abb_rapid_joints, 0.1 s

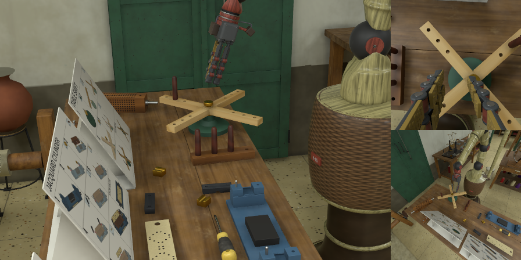R joints 23 -10 29 113 11 30 -28, 498 -165 983, 31 -3 -95, -7 -100 0, 38. Torso joints 151. Base. Camera 1078 1467 1536, -28 -88 -39, -95 32 -3
MoveAbsJ [22.7,-9.5,29.5,112.9,11.4,29.9,-27.6], vmax, fine, tool0;
g_MoveTo 38.2;
Set_torso [151.1];
Set_base [0.0,0.0,0.0];

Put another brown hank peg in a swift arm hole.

MoveAbsJ [16.2,-12.6,30.6,117.5,9.8,27.1,-21.5], vmax, fine, tool0;
Set_base [0.1,0.0,0.0];
